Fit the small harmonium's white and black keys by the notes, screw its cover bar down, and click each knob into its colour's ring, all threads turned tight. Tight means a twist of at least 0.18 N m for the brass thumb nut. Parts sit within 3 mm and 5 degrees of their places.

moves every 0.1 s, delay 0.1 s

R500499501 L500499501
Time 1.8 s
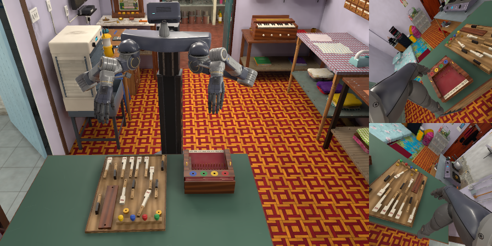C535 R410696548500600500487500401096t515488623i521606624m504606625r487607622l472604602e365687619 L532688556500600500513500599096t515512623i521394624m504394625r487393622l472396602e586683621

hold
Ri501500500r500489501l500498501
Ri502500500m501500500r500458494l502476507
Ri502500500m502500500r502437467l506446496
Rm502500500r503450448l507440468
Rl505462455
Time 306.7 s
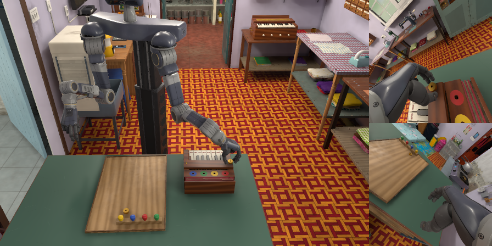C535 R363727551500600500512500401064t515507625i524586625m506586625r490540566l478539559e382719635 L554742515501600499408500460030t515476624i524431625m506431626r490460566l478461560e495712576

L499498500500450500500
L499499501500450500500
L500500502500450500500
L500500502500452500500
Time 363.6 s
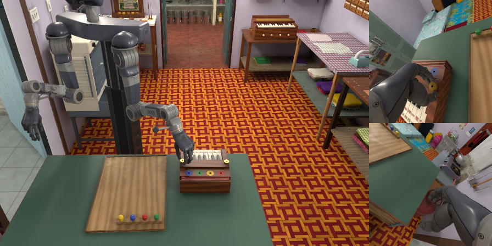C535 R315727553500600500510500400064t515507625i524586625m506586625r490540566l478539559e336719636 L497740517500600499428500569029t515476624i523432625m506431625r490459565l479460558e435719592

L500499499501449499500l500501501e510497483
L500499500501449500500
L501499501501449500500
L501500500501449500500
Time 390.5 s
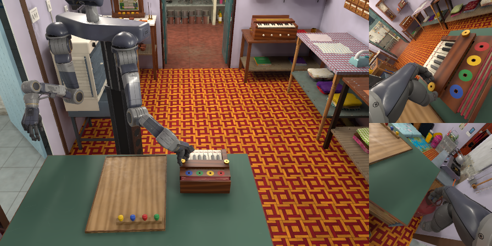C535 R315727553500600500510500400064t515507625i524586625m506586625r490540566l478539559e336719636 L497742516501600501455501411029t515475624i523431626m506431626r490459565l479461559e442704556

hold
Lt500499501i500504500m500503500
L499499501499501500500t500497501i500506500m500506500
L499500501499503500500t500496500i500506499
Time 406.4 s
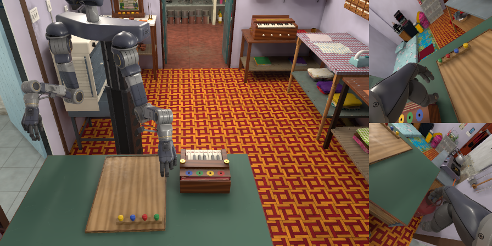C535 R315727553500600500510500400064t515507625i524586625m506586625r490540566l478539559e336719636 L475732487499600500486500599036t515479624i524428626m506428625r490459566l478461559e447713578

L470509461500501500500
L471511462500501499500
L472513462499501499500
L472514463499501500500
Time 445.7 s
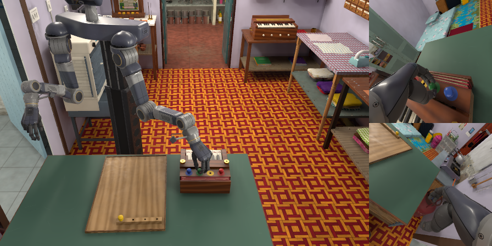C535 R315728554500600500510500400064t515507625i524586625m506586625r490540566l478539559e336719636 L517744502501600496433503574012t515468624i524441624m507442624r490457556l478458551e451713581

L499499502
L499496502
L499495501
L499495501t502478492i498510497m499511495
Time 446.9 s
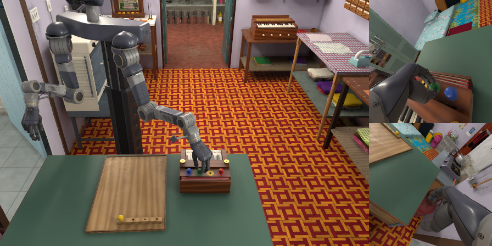C535 R315727553500600500510500400064t515507625i524586625m506586625r490540566l478539559e336719636 L517743502500600498433502574016t515470625i524439625m506440626r490457556l478458551e452713581

L499492502t500504500i500496500m500496500
L499485501t500507500i500492501m500490500r500502504l500501504
L495477498500501501500t500505500i500494501m500492500l500501503
L489473494500503501500r500502507l501502505
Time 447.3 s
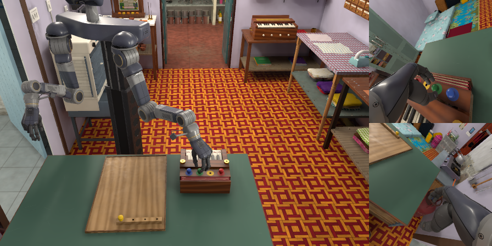C535 R315727553500600500510500400064t515507625i524586625m506586625r490540566l478539559e336719636 L516738502499600498433501575028t515475624i524432626m506432625r490458558l478459553e453712581

L477479486500506500500m500499500r500500504l500500503
L465490478501509500500r500500504l500500503
L458497473501510500500l500500503
L456498472500510499500r500500502l500500502
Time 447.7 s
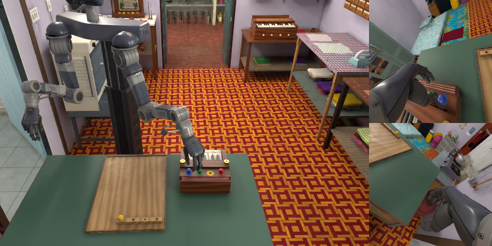C535 R315727553500600500510500400064t515507625i524586625m506586625r490540566l478539559e336719636 L505731495499600498442501581032t515477624i524430626m506429625r490459564l478460557e453711578

L456500472500511500500l501500501
L457500472500511500500r500501501l501500501
L458501472500510500500r500501501e499497490
L457503472500510500500l500501501
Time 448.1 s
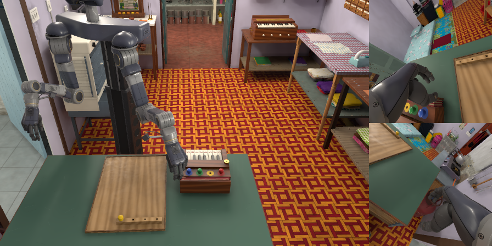C535 R315727553500600500510500400064t515507625i524586625m506586625r490540566l478539559e336719636 L485731482499600499455501589032t515477624i524430626m506429625r490459565l479460559e450711574

L457504472500511500500
L457506472500511500500
L458508473499510500500
L458510473499510500500
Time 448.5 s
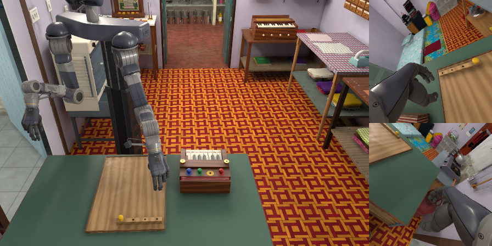C535 R315727553500600500510500400064t515507625i524586625m506586625r490540566l478539559e336719636 L466734470500600500470500595032t515477624i524430626m506429625r490460566l478461560e449709569

L458512473500510500500
L459513474500510500500
L460514475500510500500
L462514476499509500500
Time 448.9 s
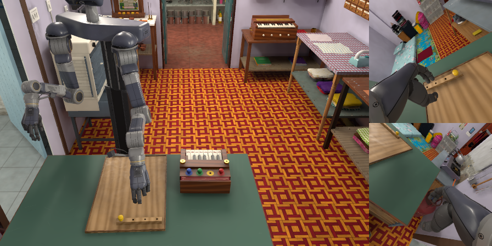C535 R315727553500600500510500400064t515507625i524586625m506586625r490540566l478539559e336719636 L447740458500600500485500599032t515477624i524430626m506429625r490460566l478461560e445706561

L469511481499507500500
L477507486499506500500
L485504491499504500500
L491503496500502500500
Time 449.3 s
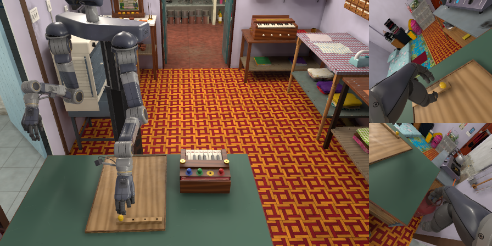C535 R315727553500600500510500400064t515507625i524586625m506586625r490540566l478539559e336719636 L435745450500600500496500600032t515477624i524430626m506429625r490460566l478461560e442702554

L495501498500501500500
L496500499
L497499500
hold
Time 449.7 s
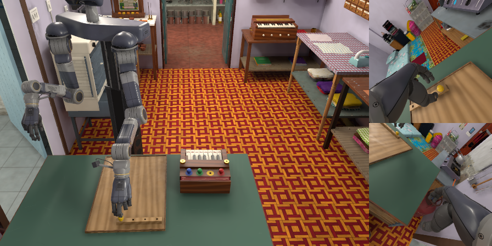C535 R315727553500600500510500400064t515507625i524586625m506586625r490540566l478539559e336719636 L432746449500600500497500600032t515477624i524430626m506429625r490460566l478461560e441701552

hold
L500499501500501500500
hold
hold
L499505502
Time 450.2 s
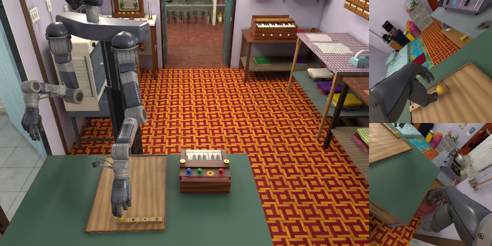C535 R315727553500600500510500400064t515507625i524586625m506586625r490540566l478539559e336719636 L432746448500600500498500600032t515477624i524430626m506429625r490460566l478461560e441701552

L499510501
L499511501
L499509501
L499509501
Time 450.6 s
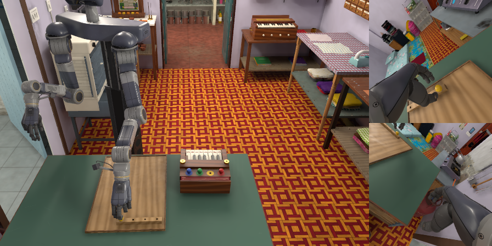C535 R315727553500600500510500400064t515507625i524586625m506586625r490540566l478539559e336719636 L432749448500600500498500600032t515477624i524430626m506429625r490460566l478461560e440701552

L499509501
L500510501
L500510502
L499508502
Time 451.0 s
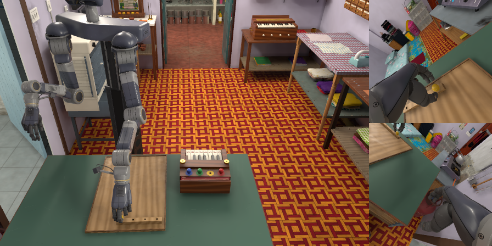C535 R315727553500600500510500400064t515507625i524586625m506586625r490540566l478539559e336719636 L432754448500600500498500600032t515477624i524430626m506429625r490460566l478461560e440701552

L499505502
L500502501
hold
hold
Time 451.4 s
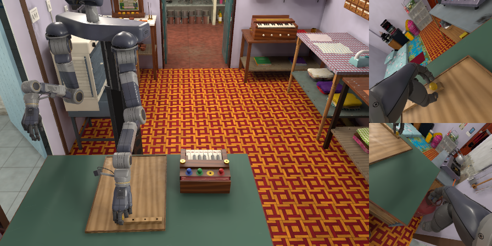C535 R315727553500600500510500400064t515507625i524586625m506586625r490540566l478539559e336719636 L432757448500600500498500600032t515477624i524430626m506429625r490460566l478461560e439701552

hold
Lt500496500i500506500m500505500
hold
Lt500496500i500506500m500505500
Lt500496500i500506500m500505500
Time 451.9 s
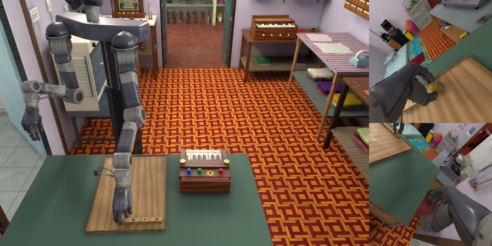C535 R315727553500600500510500400064t515507625i524586625m506586625r490540566l478539559e336719636 L432757448500600500498500600024t515474624i524435626m506434625r490460566l478461560e439701552

Li500506500m500505500
Lt500496500i500507499m500505500
Lt500499500i500502499m500505500
Lt500501500m500505500
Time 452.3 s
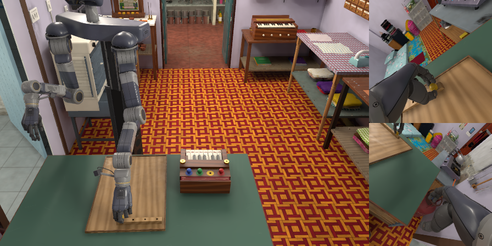C535 R315727553500600500510500400064t515507625i524586625m506586625r490540566l478539559e336719636 L432757448500600500498500600016t515471624i525440626m506440625r490460566l478461560e439701552

Lt500499500i499502500m500501500
Lt501489497i499506498m500503498r500500499l501500499
Lt502482495i498509497m500505497r500500497l501500497
Lt502482495i498509497m499507497
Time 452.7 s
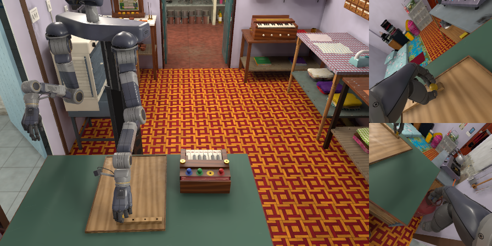C535 R315727553500600500510500400064t515507625i524586625m506586625r490540566l478539559e336719636 L432757448500600500498500600014t515471624i524441625m506441625r490460565l479461559e439701552

Li498509497m499507497r500500497l501500497
L499497502i498510497r500500497l501500497
L499492501i498511496
L500485501r500500497l500500498
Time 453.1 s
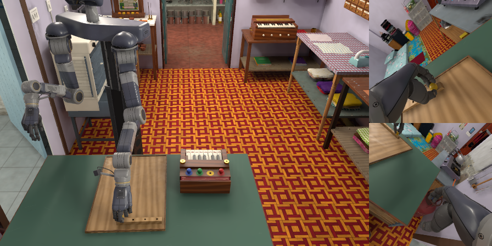C535 R315727553500600500510500400064t515507625i524586625m506586625r490540566l478539559e336719636 L432757448500600500498500600013t515469624i524440626m506442625r490460561l479461555e439701552

L502476502e506499500
L504468504500499500500r500499497l500499498e508499501
L512466509500496500500t501483495e508501504
L525470516500494500500t502482494i497511496m500507496
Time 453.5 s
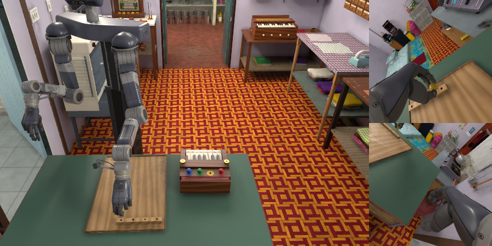C535 R315727553500600500510500400064t515507625i524586625m506586625r490540566l478539559e336720636 L434746449500600500497500600013t515469624i524441626m506442625r490460558l479460553e441701553

L535476522500492500500t502480493i497512496m500509496r499499499l500499499
L540480525500491500500t503478492i497513495
L541482526500490500500r500499499
L542484526500490500500t502479493m500510495r500499499l500499499
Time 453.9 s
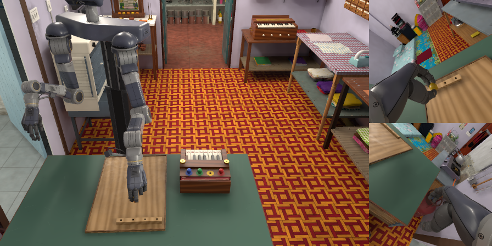C535 R315727553500600500510500400064t515507625i524586625m506586625r490540566l478539559e336719636 L450736458500600500484500599012t515469624i524440626m506442625r490459557l479459552e446705559

L542485526501490500500i498514495
L542487527501490500500
L542489527500490499500
L543491527500490499500t502486496i497510497m499507497r500499499
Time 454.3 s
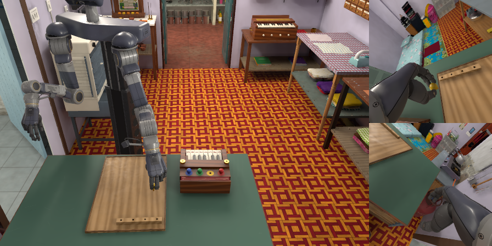C535 R315727553500600500510500400064t515507625i524586625m506586625r490540566l478539559e336719636 L469730469500600500469500595012t514469624i525441626m506442625r490458556l478458551e449707565

L543493527500490500500
L543495527500490500500
L543497527500490500500i498510496m500506497e511500510
L543498527501490500500
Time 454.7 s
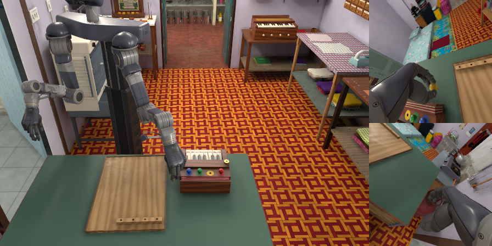C535 R315727553500600500510500400064t515507625i524586625m506586625r490540566l478539559e336719636 L488727479500600499455501589013t514469624i524441626m506442625r490457556l478458551e452709569

L543498528501490500500
L543499528500490499500
L544499527500490499500
L543499527500490500500
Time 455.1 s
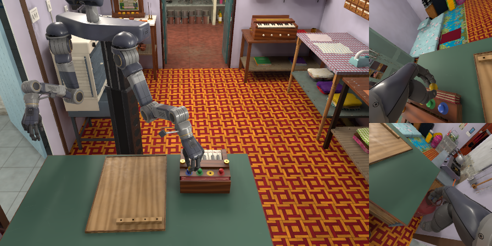C535 R315727553500600500510500400064t515507625i524586625m506586625r490540566l478539559e336719636 L508728491500600500442500581013t514470624i524441626m506442625r490457555l478458551e457708573

L541500526500490500500
L537501524500491499500
L528505518500493499500
L516511511500496500500
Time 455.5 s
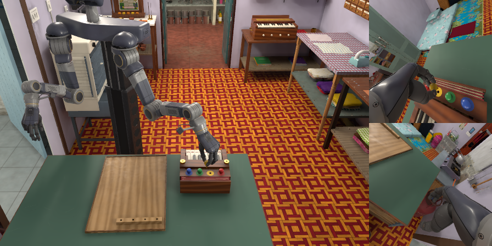C535 R315727553500600500510500400064t515507625i524586625m506586625r490540566l478539559e336719636 L526728500500600500431500572013t514470624i524441626m506442625r490457555l478458551e461706574

L507514506500498500500
L502514503
L500510502
Lt503485495
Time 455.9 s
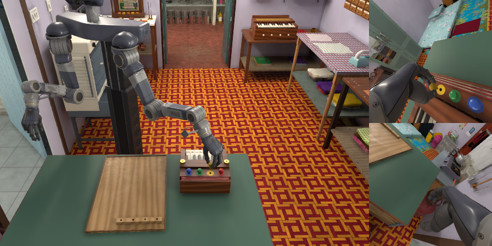C535 R315727553500600500510500400064t515507625i524586625m506586625r490540566l478539559e336719636 L529734502500600500429500570013t514470624i524441626m506442625r490457555l478458551e461707575

hold
hold
hold
hold
Lt503484495i497510496
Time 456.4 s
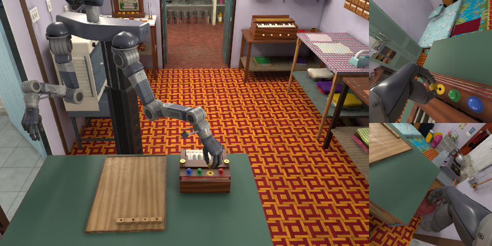C535 R315727553500600500510500400064t515507625i524586625m506586625r490540566l478539559e336719636 L529735502500600500429500570013t515470624i524441626m506442625r490457555l478458551e461707576

hold
L500499501t503483495i498511496m500506497
L500500501
L500501501500500501500
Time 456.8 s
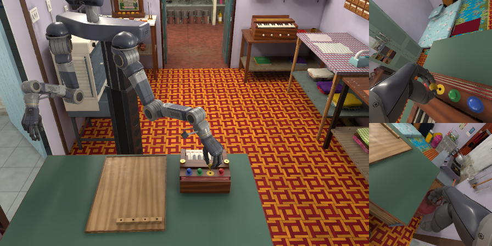C535 R315727553500600500510500400064t515507625i524586625m506586625r490540566l478539559e336719636 L529735502500600500429500570013t515469624i524441626m506442625r490457555l478458551e461707576

L500503501501500503500m500507497
L501503501501500503500
L500503501500500502500
L500502501
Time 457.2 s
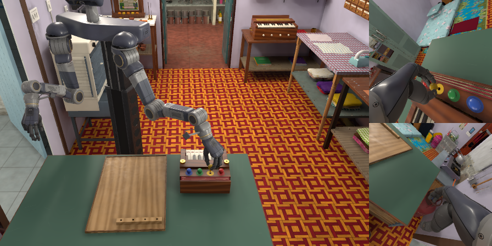C535 R315727553500600500510500400064t515507625i524586625m506586625r490540566l478539559e336719636 L530737502497600502429496570013t515469624i525441626m507442625r490457555l478458551e462706575

L500503501500500501500
L500503502
L500502502
L499502502
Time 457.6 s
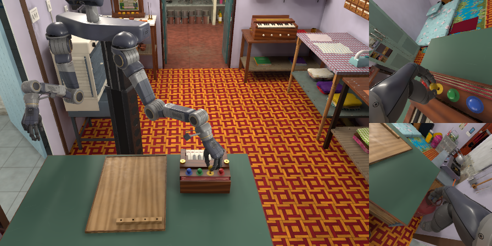C535 R315727553500600500510500400064t515507625i524586625m506586625r490540566l478539559e336719636 L530738502495600502429496570013t515469624i525441626m507442625r490457555l478458551e462706575

L499502501
L499502501
L499503501
L499503501
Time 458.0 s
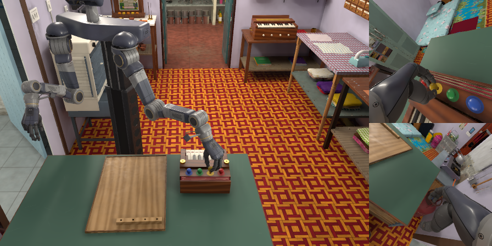C535 R315727553500600500510500400064t515507625i524586625m506586625r490540566l478539559e336719636 L530740502495600502429496570013t515469624i525441626m507442625r490457555l478458551e462706575

L500502501
hold
hold
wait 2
L499501502t503480493i497513495m499508496
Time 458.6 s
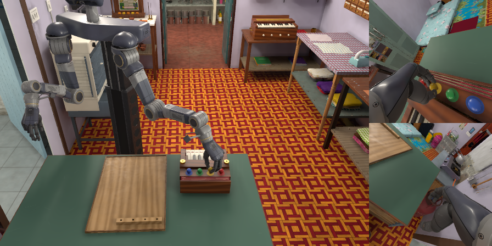C535 R315727553500600500510500400064t515507625i524586625m506586625r490540566l478539559e336719636 L530741502495600502429496570013t515469624i525441626m507442625r490457555l478458551e462706575

L499504501t503477492i496514494m499510495
L499506501i496515494
L499506501
L499506502t504476491
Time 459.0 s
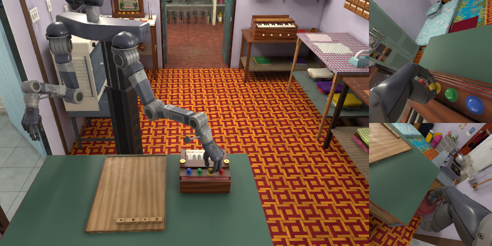C535 R315727553500600500510500400064t515507625i524586625m506586625r490540566l478539559e336719636 L530743502495600502429496570012t515469624i524441625m506442625r490457555l478458551e461707575

L499509502t504473490i497516494m500510495
L499511502t504470488i497517493m499512494
L499514502
L499517502
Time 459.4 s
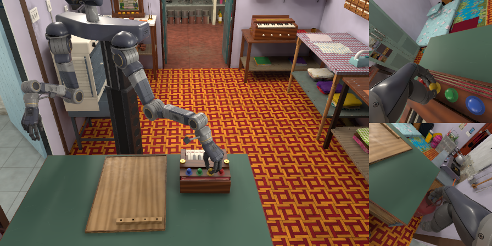C535 R315727553500600500510500400064t515507625i524586625m506586625r490540566l478539559e336719636 L530743502496600501429497570012t515469624i525442625m506443624r490457555l478458551e461707575

L499519502i495515494
L499521501
L499523501
hold
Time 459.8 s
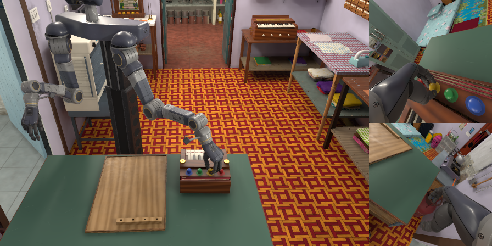C535 R314727554500600500510500400064t515507625i524586625m506586625r490540566l478539559e336719636 L530744502497600500429498570011t514469624i524442625m505445623r490457555l478458551e461707575

hold
L499522502
hold
L499521502
L499516502
L499510502
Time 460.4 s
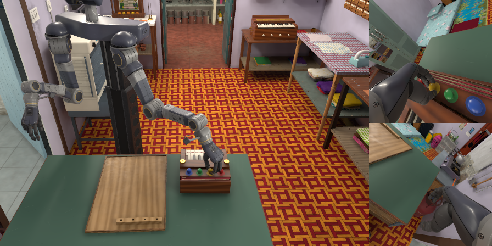C535 R314728554500600500510500400064t515507625i524586625m506586625r490540566l478539559e336719636 L530744502497600500429498570011t513470624i523442625m505446622r490457555l478458551e461707575

L499504502
L499499502e502499503
L499496502
L499495502
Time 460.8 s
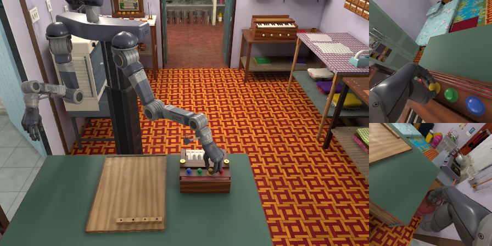C535 R315727553500600500510500400064t515507625i524586625m506586625r490540566l478539559e336719636 L530744502496600501429496570011t514470624i523442625m505445623r490457555l478458551e462707575

L499495502t504477492i498513496m501507497
Lt504476491i498514495m501508496
Lt504473490i498516494m501510495
Lt504470488i497517493m500512494
Lt502477492i497513495m499509495
Lt500492498i498504499m499503499
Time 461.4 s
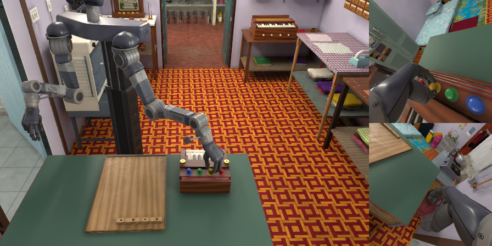C535 R315727553500600500510500400064t515507625i524586625m506586625r490540566l478539559e336719636 L530743502495600502429496570011t515469624i525441626m506444624r490457555l478458551e462707576

L499497501t500501500i499499500m500499500
L499498501t500502500i499498500m501498500
L499499501t500503500i500497500m500497500
Lt500504500i500496500m500496500
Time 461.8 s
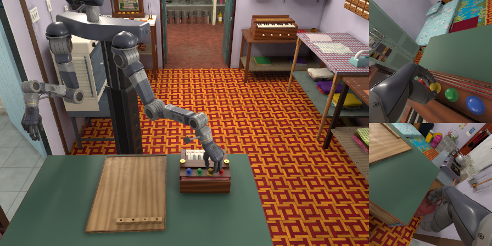C535 R315727553500600500510500400064t515507625i524586625m506586625r490540566l478539559e336719636 L530743502496600501429496570016t514472624i524439626m506442625r490457555l478458551e462707576

L499499501t501510499i500488499m500486500r500501504l500502504
L499492501t501507499i499489499m500486500l500501503
L500483502t501504500r500502507l501502506
L501473504500501500500m500497501r500501503l500500503
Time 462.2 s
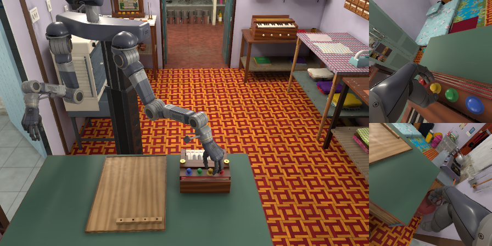C535 R315727553500600500510500400064t515507625i524586625m506586625r490540566l478539559e336719636 L530741502495600502429496570037t515480624i524428625m506428625r490458559l478459554e462706575

L503467506500503500500r500500502l500500503
L507470512499509500500r500500502l500500502
L512478519499514500500
L515486523499517499500r500500502
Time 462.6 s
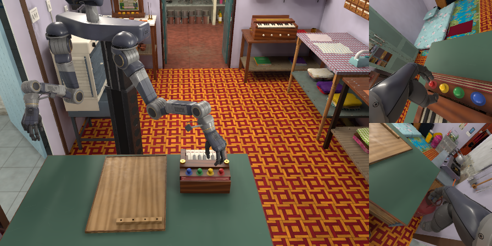C535 R315727553500600500510500400064t515507625i524586625m506586625r490540566l478539559e336719636 L533727507496600501438496579038t515480624i524426625m506427626r490459564l478460558e467703576

L515493524499518499500r500500502l501500501
L515496524499517500500
L515496524499517500500
L515495524499518499500l500501501
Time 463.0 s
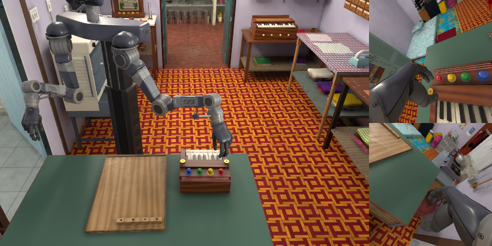C535 R315727553500600500510500400064t515507625i524586625m506586625r490540566l478539559e336719636 L539725515497600501458498591038t515480624i524426625m506427626r490459565l479460559e471701578

L515495524499518499500
L515496524499517499500
L515496523499517499500
L515496523500518499500
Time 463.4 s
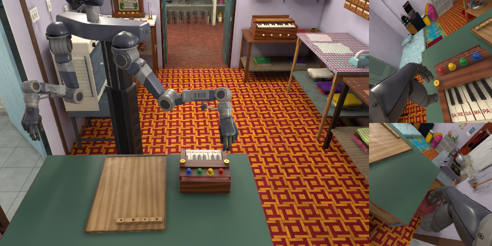C535 R315727553500600500510500400064t515507625i524586625m506586625r490540566l478539559e336719636 L547724525499600501483499599038t515480624i524426625m506427626r490459566l479461560e479696581

L515495524500518500500
L513495522499516500500
L512496519499514499500
L508497514499510499500
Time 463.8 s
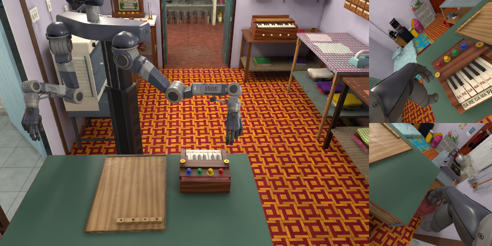C535 R315727553500600500510500400064t515507625i524586625m506586625r490540566l478539559e336719636 L554722534499600500509500600038t515480624i524426625m506427626r490459566l479461560e488685584

L504497509499506500500
L502498506500504500500
L502499505
L501499503500501499500
